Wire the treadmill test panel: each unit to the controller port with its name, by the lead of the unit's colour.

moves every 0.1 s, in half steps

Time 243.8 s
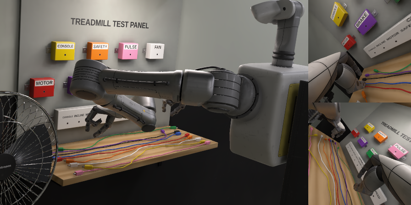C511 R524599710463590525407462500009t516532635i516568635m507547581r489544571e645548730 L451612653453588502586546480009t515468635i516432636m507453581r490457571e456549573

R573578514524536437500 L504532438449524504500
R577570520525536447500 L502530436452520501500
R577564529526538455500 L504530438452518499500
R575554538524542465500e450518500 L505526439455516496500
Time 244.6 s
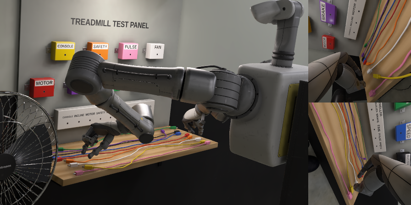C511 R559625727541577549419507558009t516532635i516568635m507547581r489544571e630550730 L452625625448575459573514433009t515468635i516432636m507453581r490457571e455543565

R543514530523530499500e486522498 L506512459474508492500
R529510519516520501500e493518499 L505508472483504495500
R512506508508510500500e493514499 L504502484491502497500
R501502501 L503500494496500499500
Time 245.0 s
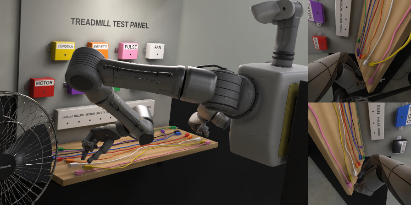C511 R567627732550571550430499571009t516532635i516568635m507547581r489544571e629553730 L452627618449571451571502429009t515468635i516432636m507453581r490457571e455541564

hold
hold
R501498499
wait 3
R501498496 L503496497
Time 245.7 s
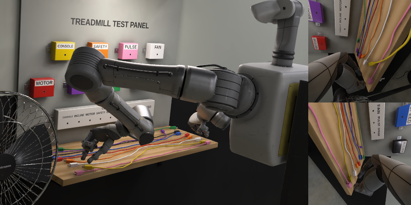C511 R566627733550571550430499571009t516532635i516568635m507547581r489544571e629554730 L452627618450571450571501430009t515468635i516432636m507453581r490457571e455541564

hold
hold
hold
R507510496 L497504494
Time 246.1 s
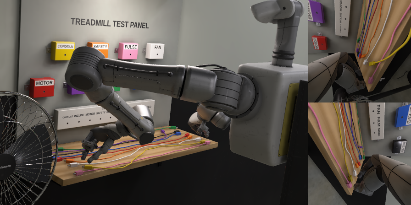C511 R566627732550571550430499571009t516532635i516568635m507547581r489544571e629554730 L453626618450571450571501430009t515468635i516432636m507453581r490457571e455541564

R513522493 L491510489
R513528493500498500500 L488516486
R510528495 L488518486
R506530500 L488520486
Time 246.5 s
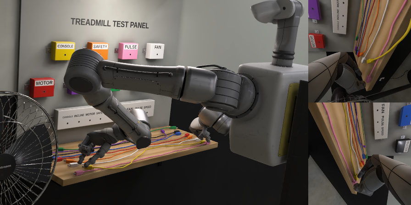C511 R568632731549571551429499570009t516532635i516568635m507547581r489544571e630557730 L450630616450571450571501430009t515468635i516432636m507453581r490457571e454542562

R503528506 L490520488
R503516514e500502500 L494518492
R508506521e507494501 L497516494
R513500524e517490502 L498514496
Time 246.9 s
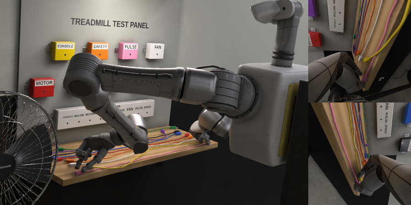C511 R569636735550571551429499570009t516532635i516568635m507547581r489544571e631559730 L448634614450571450571501430009t515468635i516432636m507453581r490457571e454545560

R520500522t500503500i500499500e520488502 L498514496t500497500i500503500
R519500515t501506500i500495500e518496501 L500512497t501494500i501506500
R514502511t501506500e513496501 L501508499t501494500i501506500
Rt501505500i501495500e503500500 L501502499t501494500i501506500
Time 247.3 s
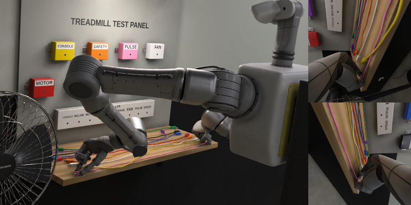C511 R572637738549571551429499570003t516537635i517565636m507547580r489544571e635557730 L448637614450571450571501430003t516464635i517437636m507453581r490457571e454547561

Rt500501500i500498500 Lt501494498i501507498m500500499
R501498499t501511496i502489496m500500498r500500499 Lt502483494i503517493m500500497r500500498
Rt502522491i504479491m500500496r500500497 Lt503474489i505527487m500500496r500500497
R501494499t503529487i505472487 L501494499t503471487i505529485r500500497
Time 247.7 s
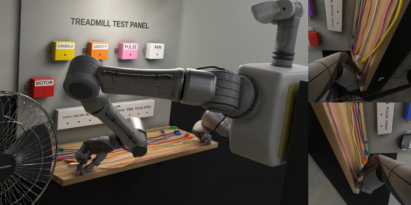C511 R572637738549571551429499570000t517539634i518563635m507547577r489544569e635557730 L448637614450571450571501430000t517462634i517439636m507453577r490457569e454547561

R500488497t503528487m500500497r500500497 L503488500t503470487i505529486m500500497r500500497
R497478494t503528488m500500497r500500497 L506478503t503471488m500500497r500500497
R496468493t503527488m500500497r500500497 L509468505t503471488m500500497r500500497
R493462490t503527488m500500497r500500497 L510462507t503471488m500500497r500500497e500476506
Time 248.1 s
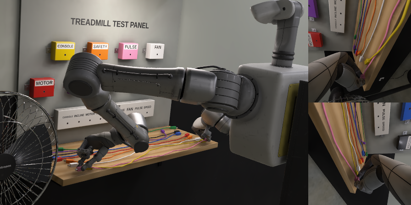C511 R572632737549571551429499570000t517540634i519563635m507547574r489544566e635555730 L449632615450571450571501430000t517462634i518439636m507453574r490456565e454545560

R491462489t503527488i504472487m500500497r500501497 L512462508t503471488m500500497r500499497e502476510
R494474492t503527488m500500497r500501497 L509474505t504471488m500500497r500499497
Rt503527488m500500497r500501497 Lt504471488m500500497
Rt503527488m500500497 Lt504471488m500500497r499499498
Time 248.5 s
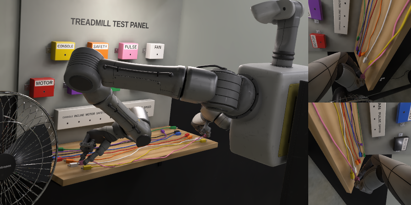C511 R570628736549571551429499570000t517540634i517563635m507548570r489545562e634553730 L450628616450571450571501430000t517461634i518439636m507453570r490455562e454541561

Rt503527488m500501497r500501498 Lt504471487m500499498
Rt503527488 Lt504471487m500499498r500498499
Rt503527488r499501499 Lt504471488
Rt503527488 Lt504471488
Rt503527488 Lt504471488
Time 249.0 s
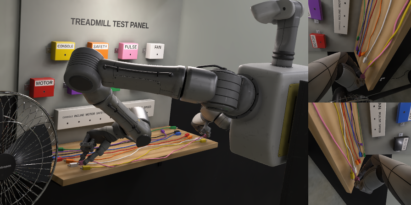C511 R570628736549571551429499570000t517540634i517563635m507549568r489546560e634553730 L450628616450571450571501430000t517461634i518439636m507452568r489453560e454541561

R501492499t503527488 L504488498t504471487
R503480497t503527488 L510474495t504471487
R505466494500496500500t503527488 L514454491t504471488
R505458491500492500500t503527488 L518438490t504471488
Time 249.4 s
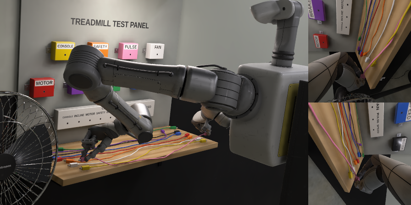C511 R571625736549571551428499570000t517540634i517563635m507549568r488546560e636551730 L451623615450571450571501430000t517461634i518439636m507452567r489453560e454538559

R504452490500484500500t503527488e521462501 L521420492t504471488e505452489
R503446491500478500500t503527488e531456499 L525406499t504471488e507438493
R500444494500472500500t503527488e537454496 L522398521500502500500t504471487
R493440499500468500500t503527488 L515400548500506500500t504471487
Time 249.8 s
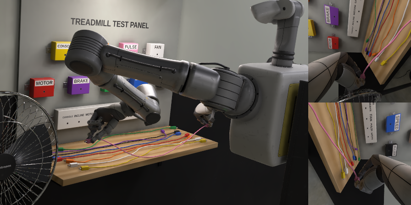C511 R570614734541571558419499558000t517540634i517563635m507549568r488546560e642542730 L456605616449571451570501429000t517461634i518439636m507452567r489453560e456527557

R480446506500464500500t503527488 L509408572503516500500t504471487
R468456511500464500500t503527488 L504420586507528501500t504472488
R458468515501464501500t503527488 L500428593510538501500t504472488
R454480517500464500500t503527488 L498432592510542501500t504472488e510468501
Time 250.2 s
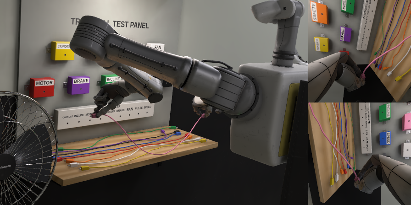C511 R563605737524570567406499535000t517540634i517563635m507549568r488546560e649535729 L456587634441573464556504417000t517461634i518438636m507452567r489453560e458518560

R451488517500462500500t503527488 L501434589511544500500t504472488
R451492514499462501500t503527488 L505434588513546501500t504472488
R449496510500462503500t503527488e504492498 L517438584514548500500t504472488
R449500504500462503500t503527488 L528446581514548500500t504472488
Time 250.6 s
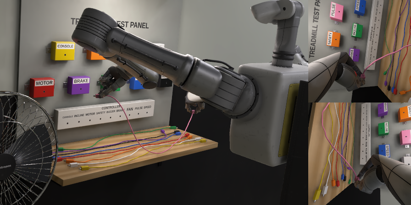C511 R552603740506570571400500509000t517540634i517563635m507549568r488546560e652533728 L458574654434574489527511404000t517461634i518438636m507452567r489453560e460513558

R449502499500462500500t503527488 L539452578513548498500t504472488e503494503
R449504493500462500500t503527488 L549456574511548500500t504472488e502496507
R450504489499464501500t503527488 L556458572513546501500t504472488e499498510
R450506486499464501500t503527488 L560462570514546500500t504472488e499504516
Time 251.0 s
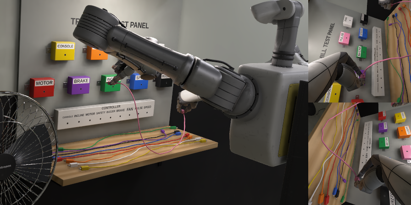C511 R540604740487570570402500482000t517540634i517563635m507549568r488546560e650533729 L467564672435574517495518402000t517461634i518438636m507452567r489453560e460511560

R449508482499462501500t503527488 L560460573513548498500t504472488
R448508479500462500500t503527488 L560462573513548498500t504472488
R448508479500462500500t503527488 L562460575513546498500t504472488
R446510479499464501500t503527488i506472486 L562460577513546498500t505472488
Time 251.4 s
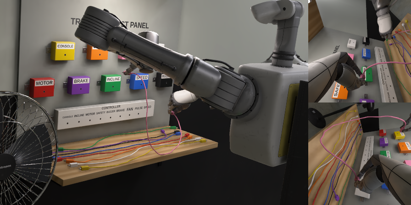C511 R530605736471570565409500459000t517540634i517563635m507549568r488546560e645534729 L479557687444572541467525409000t517461634i518438636m507452567r489453560e461512565

R447510486499466501500t503527488 L563458579513546498500e506504549
R446512493500466500500t503527488 L563458582511544500500
R449512501500470500500t503527489 L555462582511536500500
R452512507500472500500t503527489 L540468580508528500500
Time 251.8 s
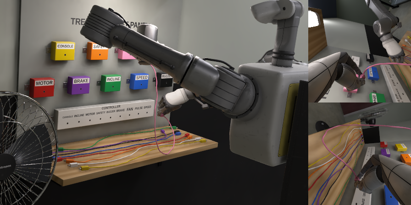C511 R516609734455570555423500436000t517540634i517562635m507549568r488546560e637537730 L493547707462568563439532428000t517461634i518438636m507452567r489453560e463511577

R454512514500480500500t503527489 L518474574504518498500
R457514520499490501500t503528488i505473487 L496480571
R464512521t503528488 L479488557
R471510522t503528488 L471496542
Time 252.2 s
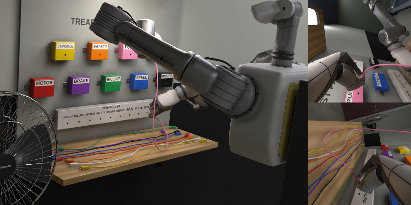C511 R508612737449571550430500429000t517539634i518562635m507549568r488546560e629540730 L495543721467567566434534433000t517461634i518438636m507452567r489453560e468508589

R481506515t503528488 L477500525
R492502506t503528488 L486500509
Rt503528488 L494498500
Rt503528488 L500498497
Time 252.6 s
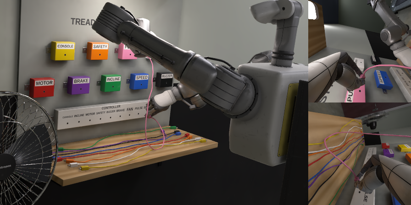C511 R504613740449570550430499429000t517539634i518562635m507549568r488546560e626541730 L491543727467567567434534433000t517461634i518438636m507452567r489453560e469508591

Rt503528488
Rt503528488
Rt503528488
Rt503528488
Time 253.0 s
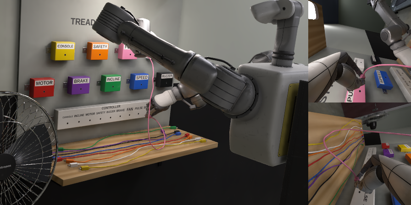C511 R504613740449570550430499429000t517539634i518562635m507549568r488546560e626541730 L491543727467567567434534433000t517461634i518438636m507452567r489453560e469508591

R500498497t504528488
Rt504528488 L500498494
Rt504528488
Rt504528488
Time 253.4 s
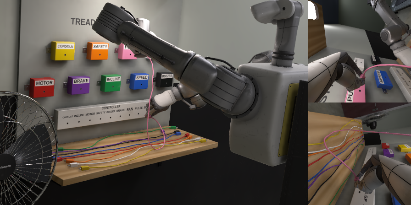C511 R504613740449570550430499429000t517539634i518562635m507549568r488546560e626542730 L490543726467567567434534433000t517461634i518438636m507452567r489453560e469508591

Rt504528488
Rt504528488
Rt504528488
R499498499t504528488 L499498499
R492500509501498499500t504528488 L489502503501502501500
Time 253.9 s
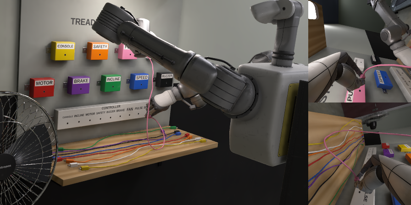C511 R504613741449570550430499429000t517539634i518562635m507549568r488546560e626542730 L490543726467567567434534433000t517461634i518438636m507452567r489453560e469508591

R484502517 L479504510501504501500
R478502523499498499500 L472506518500504500500
R477502525 L469504521501504499500
R481500523 L475502518
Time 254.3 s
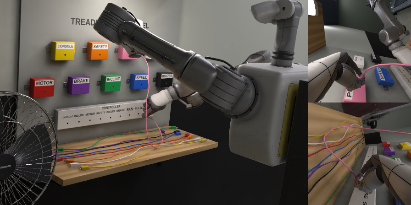C511 R500614746449571549431500428000t517539634i518562635m507549568r488546560e621542729 L485544731469567568432534435000t517461634i518438636m507452567r489453560e470508594

R483498515 L481500515
R488496510 L486496509501500501500
R490496507 L492498506
R492498506 L492498506
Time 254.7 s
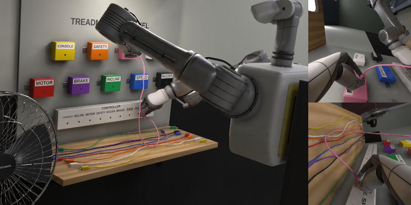C511 R497614749449571549431500428000t517539634i518562635m507549568r488546560e617542729 L482544733469566568431534436000t517461634i518438636m507452567r489453560e471509596

R493498507 L490498507
R492500509 L488500510
R489502509 L482506516
R486506512 L479508519
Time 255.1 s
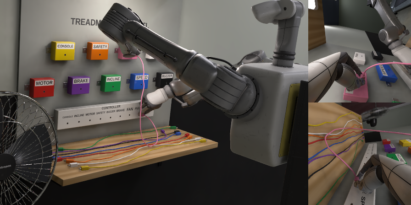C511 R496614750449571549431500428000t517539634i518562635m507549568r488546560e615542728 L480544735469566569431534436000t517461634i518439636m507452567r489453560e473508599

R482506513 L479508519
R481508518 Lt503471488
R479508519 Lt503471488
Rt503528487 Lt503471488
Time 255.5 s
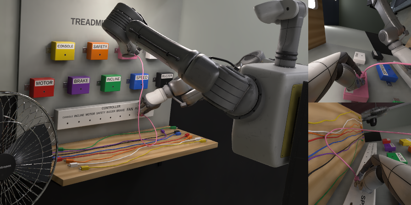C511 R495614751449571548431500428000t517539634i519562635m507549568r488546560e612544728 L479544736470566569431534436000t517461634i518439636m507452567r489453560e474509601

R481508518t503528488 Lt503471488
Rt503529488 L482508516t503471488
Rt503529488 Lt503471488
Rt503529488 Lt503471488
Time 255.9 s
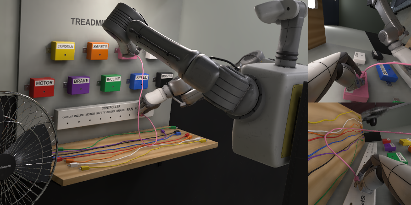C511 R494614751449571548431500428000t517538634i519561634m507549568r488546560e612544728 L479544736470566569431534436000t517461634i518439636m507452567r489453560e474509601

Rt503529488 Lt503471488
Rt503529488 Lt503471488
Rt503529488 Lt503471488
R486506515t501517494i501485494 L485508513t502483494i502517493
R493504507t500502500i500498500 L492504506t500498500i500502500
